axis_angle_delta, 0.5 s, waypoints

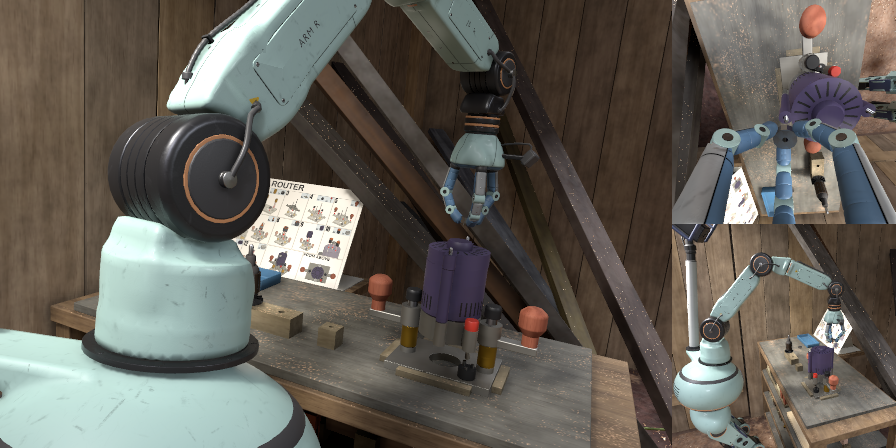R 449 -325 283, 0 0 -100, -59 81 -1, 21, tips 0 -17 147, 16 10 146, -17 9 146. Base. Camera -511 -214 422, 97 13 -18, 15 -98 9

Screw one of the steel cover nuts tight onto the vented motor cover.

position: -0.1 -0.2 -1.3; rotation: -0.75 0.64 -0.16 0.2; gripper: 0.6; thumb: 0.0 1.1 -0.5; index: -1.3 -0.6 -0.6; middle: 1.3 -0.9 -0.7
